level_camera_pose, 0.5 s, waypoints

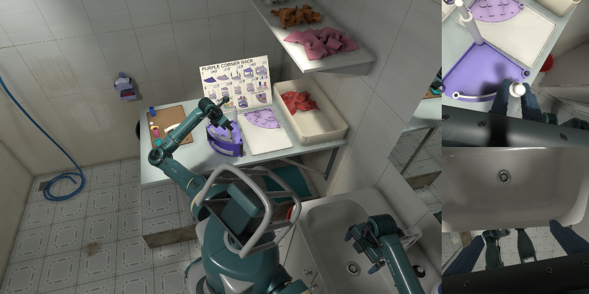R 417 984 375, 0 100 0, 36 0 -93, 110. L -15 949 995, 43 86 26, 53 -1 -85, 19. Base. Camera 1165, -4 74 67, 100 6 0
R604746344500600500536500407110 L496737499543586526553499415019 B500500500

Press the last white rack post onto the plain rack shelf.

R604746344501600500536500407110 L505738495546586521544499410000
